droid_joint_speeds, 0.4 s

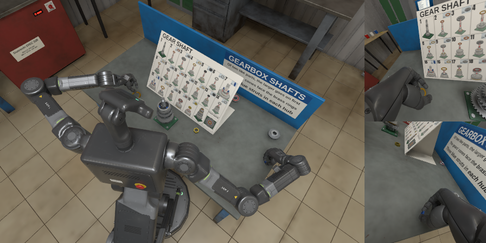R joints -24 51 58 74 88 -95 -68, 213 -636 800, -6 13 -99, 89 46 0, 0, tips 15 36 125, 16 58 126, 7 44 67, -10 41 60, -22 40 54. L joints 104 59 -101 126 61 -56 85, 460 143 956, 0 -35 -94, -100 0 0, 7, tips 15 -31 125, 16 -63 126, 7 -44 74, -10 -40 66, -22 -39 60. Torso joints 255. Base. Camera -265 -270 1924, 50 10 -86, 18 -98 -1

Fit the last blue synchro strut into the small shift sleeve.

[-0.07, 0.05, 0.07, 0.15, 0.09, -0.06, 0.14, 1.00, 0.000, 0.000, 0.000, 0.000, 0.000, 0.000, 0.000, 0.000, 0.000, 0.000, 0.000, 0.000, 0.000, 0.000, 0.000, 0.00, 0.00, 0.00, 0.00, 0.00, 0.00, 0.00, 0.92, 0.000, 0.000, 0.000, 0.000, 0.000, 0.000, 0.000, 0.000, 0.000, 0.000, 0.000, 0.000, 0.000, 0.000, 0.000, -0.001, 0.000, 0.000, 0.000]
